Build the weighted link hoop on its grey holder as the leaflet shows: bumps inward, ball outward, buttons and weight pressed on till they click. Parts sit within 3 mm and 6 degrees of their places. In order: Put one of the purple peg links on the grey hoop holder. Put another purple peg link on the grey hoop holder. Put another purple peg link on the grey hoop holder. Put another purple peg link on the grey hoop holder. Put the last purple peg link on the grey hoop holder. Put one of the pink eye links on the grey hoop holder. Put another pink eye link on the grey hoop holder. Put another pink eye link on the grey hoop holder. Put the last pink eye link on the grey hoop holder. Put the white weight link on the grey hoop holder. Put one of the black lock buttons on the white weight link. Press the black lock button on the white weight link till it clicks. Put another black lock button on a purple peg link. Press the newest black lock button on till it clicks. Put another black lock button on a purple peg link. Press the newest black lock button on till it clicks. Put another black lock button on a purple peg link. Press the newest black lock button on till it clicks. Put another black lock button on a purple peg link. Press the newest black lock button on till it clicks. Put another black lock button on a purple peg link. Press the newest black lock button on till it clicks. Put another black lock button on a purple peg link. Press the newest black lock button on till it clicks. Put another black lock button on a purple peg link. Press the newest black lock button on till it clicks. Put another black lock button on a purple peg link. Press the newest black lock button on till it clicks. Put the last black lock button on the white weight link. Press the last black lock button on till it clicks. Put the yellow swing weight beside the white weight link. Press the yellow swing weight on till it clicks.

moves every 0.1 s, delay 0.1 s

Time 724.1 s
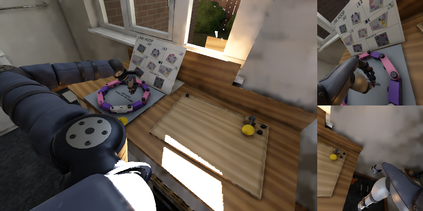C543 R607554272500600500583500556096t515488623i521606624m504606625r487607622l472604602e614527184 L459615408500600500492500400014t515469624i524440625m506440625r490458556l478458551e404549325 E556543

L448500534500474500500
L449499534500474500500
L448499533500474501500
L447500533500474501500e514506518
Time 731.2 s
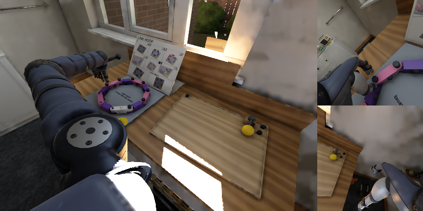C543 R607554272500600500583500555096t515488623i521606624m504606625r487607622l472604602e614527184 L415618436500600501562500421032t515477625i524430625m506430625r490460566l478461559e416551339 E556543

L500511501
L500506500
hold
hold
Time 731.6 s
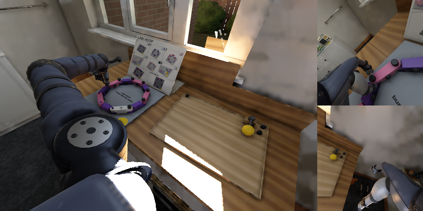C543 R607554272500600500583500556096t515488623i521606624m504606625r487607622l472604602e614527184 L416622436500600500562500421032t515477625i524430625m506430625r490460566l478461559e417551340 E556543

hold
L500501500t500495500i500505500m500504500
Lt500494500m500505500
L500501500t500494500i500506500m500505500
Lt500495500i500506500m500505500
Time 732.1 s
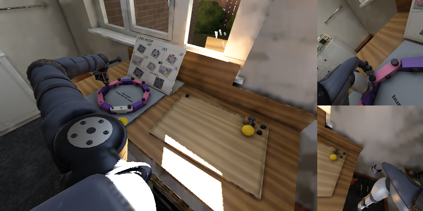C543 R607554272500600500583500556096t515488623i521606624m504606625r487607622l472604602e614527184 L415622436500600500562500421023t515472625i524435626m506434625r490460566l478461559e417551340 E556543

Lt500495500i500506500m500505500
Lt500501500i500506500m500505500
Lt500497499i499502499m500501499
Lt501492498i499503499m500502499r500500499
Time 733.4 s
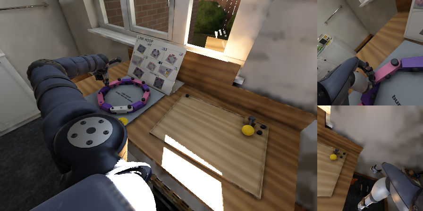C543 R607554272500600500583500556096t515488623i521606624m504606625r487607622l472604602e614527184 L415622436500600500562500421015t515469624i524440625m506438625r490460559l479460553e417551340 E556543

hold
Lr500499498l500499499
hold
hold
Lr499498499l500499500
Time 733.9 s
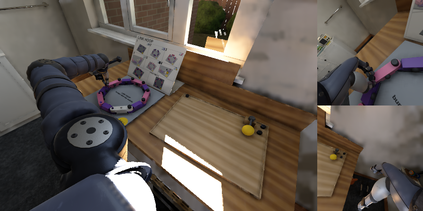C543 R607554272500600500583500556096t515488623i521606624m504606625r487607622l472604602e614527184 L415622436500600500562500421014t515469624i524441625m506438625r490457556l478458551e417551340 E556543

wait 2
L500500500t501494499i499503500m500503499r500501500
L500502500t500501500i500501500m500501500
L500500500t500501500i500498500m500498500
L500497499t500502500i500497500m500497500
L500489499t500503500i500496500m500496500e495502496
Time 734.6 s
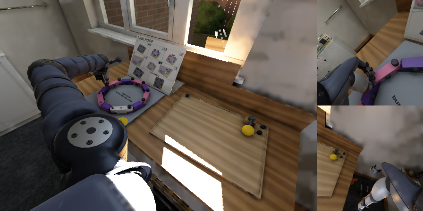C543 R607554272500600500583500556096t515488623i521606624m504606625r487607622l472604602e614527184 L415622436500600500562500421017t515471625i524440625m506437626r490458556l478458551e417551340 E556543

L503482499t500507500i500491500m500493500r500500502l500501502
L519484496500504500500t500511500i500487500m500489500r501503503
L538491491500508500500r500501506l501502506
L552497488500510500500t500505500r500501504l501501504
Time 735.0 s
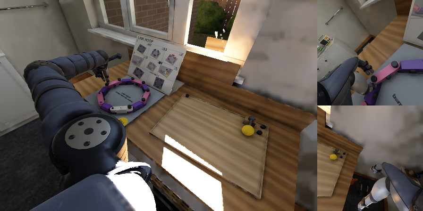C543 R607554272500600500583500555096t515488623i521606624m504606625r487607622l472604602e614527184 L421616435500600500559500419037t515479625i524428626m506427626r490460559l478459553e415551338 E556543

L559499485500511500500l500500503
L563500484500512500500r500500502l500500502
L562500483499512500500r500500502
L562500483499512499500r500500502
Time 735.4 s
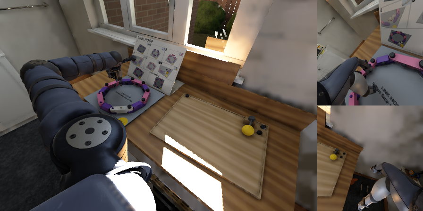C543 R607554272500600500583500555096t515488623i521606624m504606625r487607622l472604602e614527184 L442616430500600501546501411043t514483625i524425626m506424626r490460562l478460557e415551338 E556543

L562500482499512499500r500500502l500500501
L562500481500513500500r500500502
L561500480500513500500
L561501479499512500500l501501501
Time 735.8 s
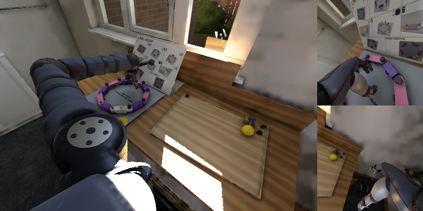C543 R607554272500600500583500555096t515488623i521606624m504606625r487607622l472604602e614527184 L469616422500600500530500404044t514483625i524425626m506424626r490460565l478460559e419551342 E556543

L561500479500512500500
L560500479500512500500
L560500478500512499500
L560500477499513499500
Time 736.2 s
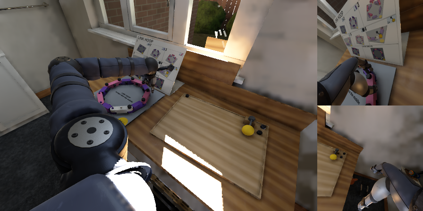C543 R607554272500600500583500555096t515488623i521606624m504606625r487607622l472604602e614527184 L495616413500600500512500401044t514483625i524425626m506424626r490460566l479461560e428553348 E556543

L559500476499513500500
L559500475500512500500e534503517
L559500475500512500500e537501516
L559499474500512500500
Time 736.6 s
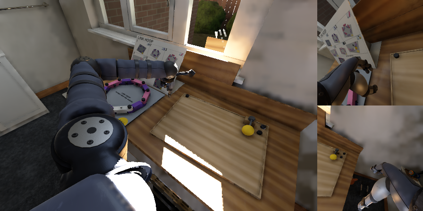C543 R607555272500600500583500556096t515488623i521606624m504606625r487607622l472604602e614527184 L523617401500600500491500400044t514483625i524425626m506424626r490460566l479461560e445556357 E556543

L558500473500512500500
L558500473500512499500
L558500472500512499500
L557500471500513500500e545502505
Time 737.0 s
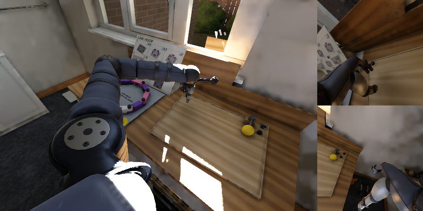C543 R607554272500600500583500555096t515488623i521606624m504606625r487607622l472604602e614527184 L545616391500600500476500403044t514483625i524425626m506424626r490460566l479461560e458557360 E556543

L557500470500513500500e546501502
L557499470500512500500e547501500
L556500469500512500500e547501497
L555499469500512500500
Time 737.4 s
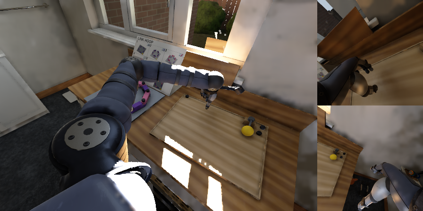C543 R607554272500600500583500555096t515488623i521606624m504606625r487607622l472604602e614527184 L572616376499600500456499410044t514483625i524425626m506424626r490460566l479461560e484557361 E556543

L556498468500512499500
L555501467500512499500
L555500467500512499500
L554500466500512500500e547501480
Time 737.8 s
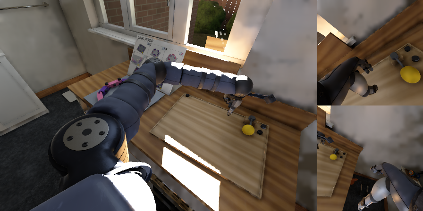C543 R607554272500600500583500555096t515488623i521606624m504606625r487607622l472604602e614526184 L596615362500600499441499419044t514483625i524425626m506424626r490460566l479461560e504559355 E556543

L553501465501512500500e545499477
L550509466501512499500e544506474
L544519470500510499500e539513473
L529524481500506499500e525513480
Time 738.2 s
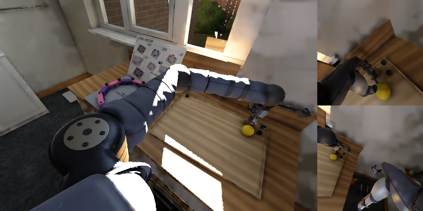C543 R607555272500600500583500555096t515488623i521606624m504606625r487607622l472604602e614527184 L616618350499600500429499429044t514483625i524425626m506424626r490460566l479461560e519561347 E556543

L512524492500503499500e511510490
L502515499e502507497
hold
hold
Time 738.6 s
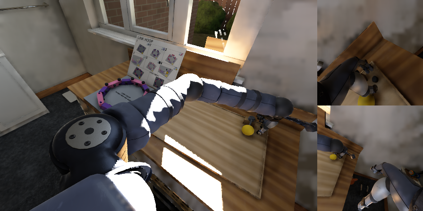C543 R607554272500600500583500556096t515488623i521606624m504606625r487607622l472604602e613527184 L624626344500600500425500434044t514483625i524425626m506424626r490460566l479461560e526565341 E556543

hold
hold
hold
hold
hold
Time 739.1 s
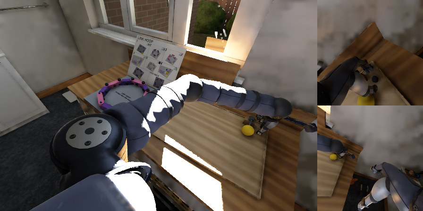C543 R607555272500600500583500556096t515488623i521606624m504606625r487607622l472604602e614527184 L624626344500600500425500434044t514483625i524425626m506424626r490460566l479461560e526565341 E556543

L500508501t501494500i499506500m500506500
L499515502
L499514501t500494500i500506500m500506500
L500508500t500495500i500506500m500506500
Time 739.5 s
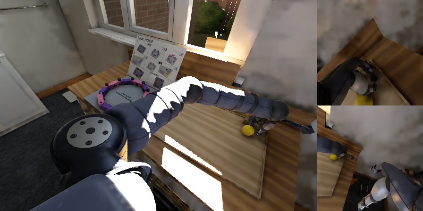C543 R607555272500600500583500555096t515488623i521606624m504606625r487607622l472604602e614527184 L623630345500600500425500434033t515478625i523430626m506429626r490460566l479461560e526567341 E556543

L500504499t500495500i500506500m500506500
Lt500495500i500506500m500506500
L500502500t500494500i500506500m500506500
Lt500494500i500506500m500506500
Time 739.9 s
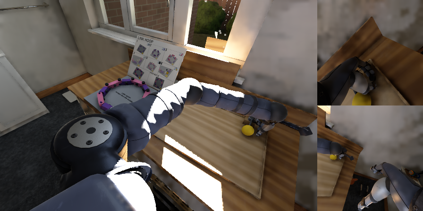C543 R607555272500600500583500555096t515488623i521606624m504606625r487607622l472604602e614527184 L623632344500600500425500434020t515473625i524438626m506438626r490460566l479461560e526568340 E556543

Lt500492499i500506499m500506499
L500502501t500497499i500502499m500506499
Lt501492498i499503499m500502499
L500502501501500500500t501487497i499504499m500503498r500500498l500500498
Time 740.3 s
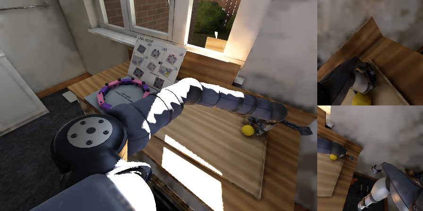C543 R607555272500600500583500556096t515488623i521606624m504606625r487607622l472604602e614527184 L623632344500600500425500434016t515473625i524441625m506442626r490460566l479461560e526568340 E556543

Lt501483495i499506498m500504497r500500497
Lt501484496r500500497l501500497
L500498500m500506498r500500497
L500493500t501486496i499507498r500500497l501499497
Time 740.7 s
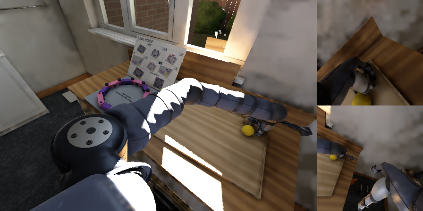C543 R607555272500600500583500555096t515488623i521606624m504606625r487607622l472604602e614527184 L623632345500600500425500434014t515470625i524441625m506440625r490460563l479461557e526568340 E556543

L500484501r500500497
L500478500
L500484500m500507497r500499497l500500498
L500494500
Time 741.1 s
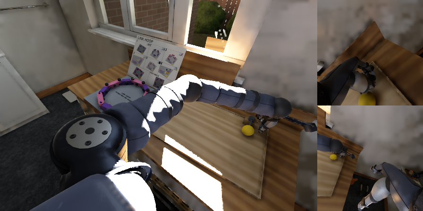C543 R607555272500600500583500556096t515488623i521606624m504606625r487607622l472604602e614527184 L623625345500600500425501434014t515470625i525441626m506440626r490460560l479460554e525566341 E556543

hold
L500500500m499507497r499499498l500499498
hold
hold
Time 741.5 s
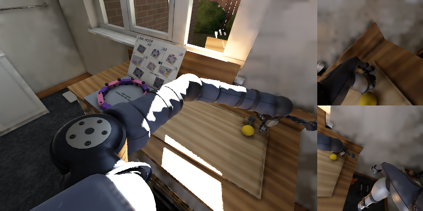C543 R607555272500600500583500556096t515488623i521606624m504606625r487607622l472604602e614527184 L623625345500600500425500434014t515470625i525441626m506440626r490459557l479460552e525565341 E556543

L497489501500499500500t502487496r500498499l500499499
L490478503500498500500
L472477509500496500500e476485520
L453483515500494500500e461486528
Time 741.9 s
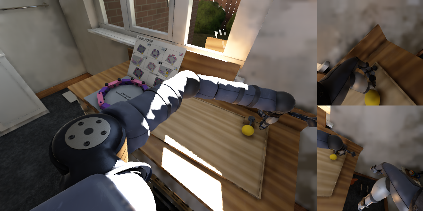C543 R607555272500600500583500556096t515488623i521606624m504606625r487607622l472604602e613527184 L620619345500600500426501432014t515470625i525441626m506441626r490457556l478458551e523563343 E556543

L441491519499492500500
L438497520499491500500
L438500519500491501500
L439501519500491501500
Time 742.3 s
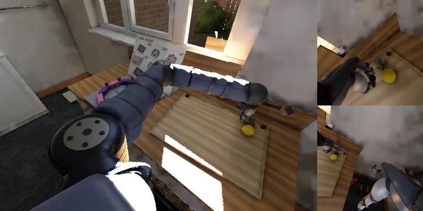C543 R607554272500600500583500556096t515488623i521606624m504606625r487607622l472604602e614527184 L596615353501600500435501424014t515470625i525441626m506441626r490457556l478458551e504559355 E556543

L439500519499491501500e445494513
L438500519499491501500
L438500519500491501500
L438501519500491501500
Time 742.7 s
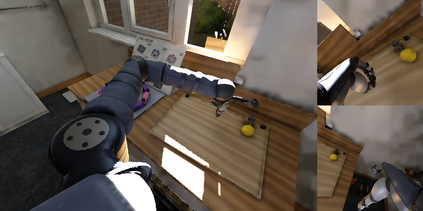C543 R607554272500600500583500556096t515488623i521606624m504606625r487607622l472604602e614527184 L570615362501600500445501416014t515470625i525441626m506441626r490457556l478458551e481558361 E556543

L438500520499491501500
L438500520499491501500
L439500519500491501500
L439500519500491500500
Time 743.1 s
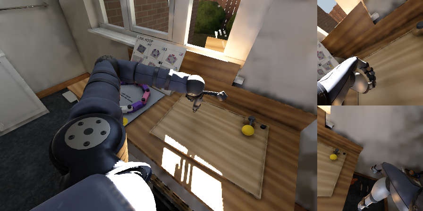C543 R607554272500600500583500556096t515488623i521606624m504606625r487607622l472604602e614527184 L544615370500600500457500410014t515470625i525441626m506441626r490457556l478458551e456557360 E556543

L440499519500492500500
L439499519500492501500
L439500519500491501500
L439500519500491500500
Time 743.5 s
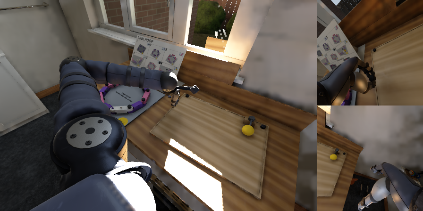C543 R607554272500600500583500556096t515488623i521606624m504606625r487607622l472604602e614527184 L518615379500600500469500405014t515470625i525441626m506441626r490457556l478458551e432554351 E556543

L439499519500491500500e457495467
L439499519500491501500e462498466
L440500519500491501500
L440500519500491500500
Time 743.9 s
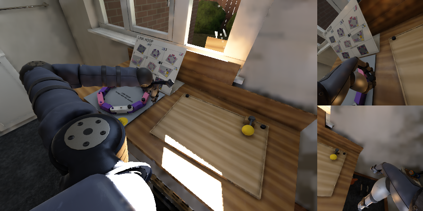C543 R607554272500600500583500556096t515488623i521606624m504606625r487607622l472604602e614527184 L489615388500600500483500401014t515470625i525441626m506441626r490457556l478458551e411551333 E556543

L439499519500491500500
L439499519500491500500
L439500519500491500500e482496471
L439500519500491500500e486497475
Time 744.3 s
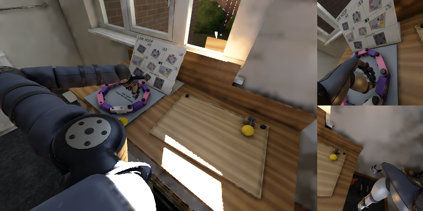C543 R607554272500600500583500555096t515488623i521606624m504606625r487607622l472604602e614527184 L463614396500600500496500400014t515470625i525441626m506441626r490457556l478458551e401548320 E556543

L439499519500491500500e489497479
L439498519500491500500e492497484
L439500519500491501500e494500488
L440500519500491501500
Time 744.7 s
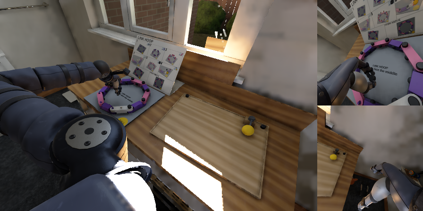C543 R607555272500600500583500555096t515488623i521606624m504606625r487607622l472604602e614527184 L440615404500600500508500400014t515470625i525441626m506441626r490457556l478458551e398548314 E556543

L440500519500491500500
L441499518500492500500
L454499514501493501500
L470499509501495501500
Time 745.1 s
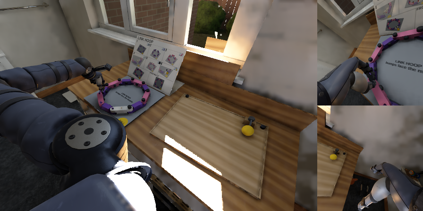C543 R607555272500600500583500556096t515488623i521606624m504606625r487607622l472604602e614527184 L413615412500600499521499402014t516470624i525442626m506441626r490457556l478458551e398548313 E556543

L486500504
hold
hold
L500499500
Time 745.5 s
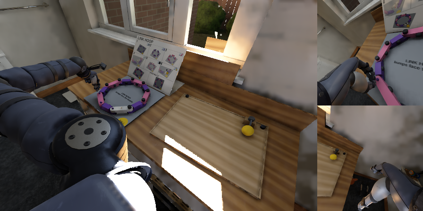C543 R607555272500600500583500555096t515488623i521606624m504606625r487607622l472604602e614527184 L409615413500600500523500403014t516470624i525442626m506441626r490457556l478458551e398548313 E556543

hold
hold
Lt500487497i498507498m500507497
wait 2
L502507501500500499500t500490498i499505498m500505498
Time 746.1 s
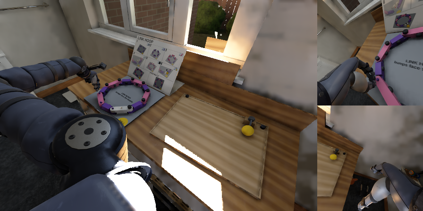C543 R607555272500600500583500555096t515488623i521606624m504606625r487607622l472604602e614527184 L409615413500600500523500403014t515470625i524442626m506441626r490457556l478458551e398548313 E556543

L502514501
L502515501
L501511501l500500501
L500507500
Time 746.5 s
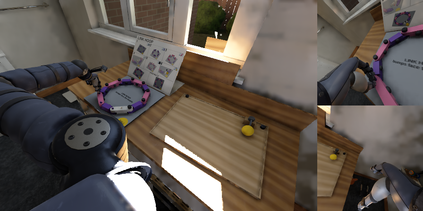C543 R607555272500600500583500556096t515488623i521606624m504606625r487607622l472604602e614527184 L410619414501600500523500403014t515471625i524443625m506441626r490457556l478458551e398549314 E556543

L500504499
L500504499
L500505500e500504500
L500505500e500504500
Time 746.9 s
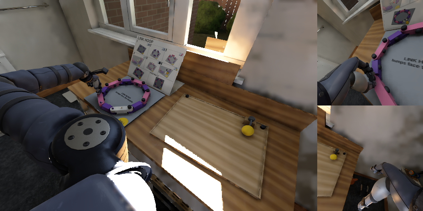C543 R607555272500600500583500556096t515488623i521606624m504606625r487607622l472604602e614527184 L410622414500600500523500403014t515470625i524443625m506441626r490457556l478458551e398549315 E556543

L500503500e500503500
hold
Lt502488497m500506497
hold
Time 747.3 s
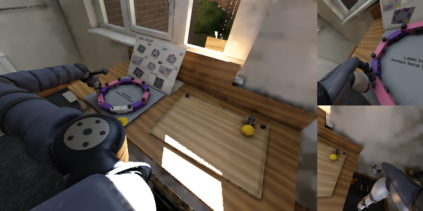C543 R607554272500600500583500555096t515488623i521606624m504606625r487607622l472604602e614527184 L410622414500600500523500403014t515470625i524442625m507440626r490457556l478458551e398550315 E556543

L500501500t502487496i498505498
Lt502486496i498506498m499507497l500500499
hold
Lt501490498i499505499m499505498
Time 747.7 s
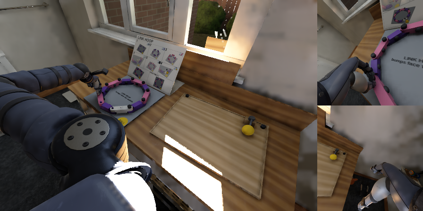C543 R607554272500600500583500556096t515488623i521606624m504606625r487607622l472604602e614527184 L410622414500600500523500403014t515470625i524442625m506440625r490457556l478458551e398550315 E556543

Lt500497499i500502499m500502499l500500501
L500500500t500501500i500499500m501499500
L500499500t500502500i500498500m501498500
L500497500t500503500i500497500m501497500
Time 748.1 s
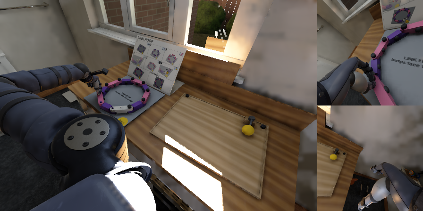C543 R607554272500600500583500556096t515488623i521606624m504606625r487607622l472604602e614527184 L410622414500600500523500403017t515471625i524441626m507439626r490457556l477458551e398550315 E556543

L500492500t500504500i500496500m500496500
L500489500t500506500i500491500m500492500r500502504l501502502
L500490500t500503500i500492500r500501503l501501503
L499492501m499496500r500502506l501502505
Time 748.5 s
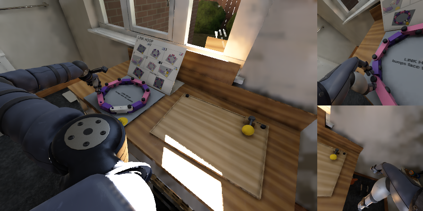C543 R607554272500600500583500555096t515488623i521606624m504606625r487607622l472604602e614527184 L410619414501600500523500403031t515477625i524432626m507431625r490458559l478460553e398549314 E556543

L496495510r500501504l501500503
L494498518r500500504l500500503
L497502515r500500502l500500502
L499505506r500500502
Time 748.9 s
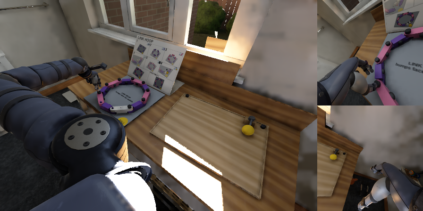C543 R607554272500600500583500555096t515488623i521606624m504606625r487607622l472604602e614527184 L409617419501600500523500403032t515477625i524430626m506430626r490459563l478460557e400549317 E556543

L499504500r500500502l501500501
L499503499r500500502l501500501
L500502500r500501501
Lt500500499r500501501
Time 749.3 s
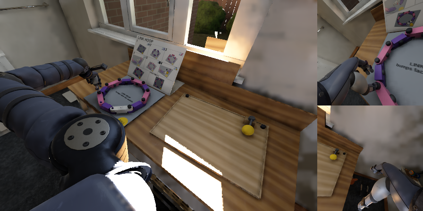C543 R607554272500600500583500556096t515488623i521606624m504606625r487607622l472604602e614527184 L408619419501600500523500403031t515476625i524430626m506430626r490459566l479460559e400550319 E556543

hold
hold
hold
Lt501499500
hold
